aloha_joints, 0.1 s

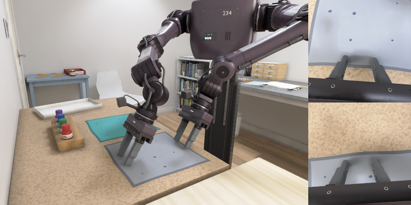R joints 64 4 -71 37 -50 -52 128, 698 -102 17, 44 -26 -86, -51 -86 0, 48. L joints 83 24 -117 97 -34 -29 122, 515 5 17, 44 -26 -86, -51 -86 0, 50. Torso joints 728. Base. Camera 1130 250 335, -83 -49 -27, -50 86 0
[1.446, 0.422, -2.046, 1.693, -0.601, -0.503, 2.129, 0.45, 1.110, 0.064, -1.237, 0.653, -0.879, -0.903, 2.243, 0.44, 0.728, 0.000, 0.000, 0.000]

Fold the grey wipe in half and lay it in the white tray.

[1.444, 0.417, -2.045, 1.682, -0.611, -0.492, 2.132, 0.36, 1.110, 0.060, -1.238, 0.644, -0.875, -0.899, 2.238, 0.35, 0.728, 0.000, 0.000, 0.000]
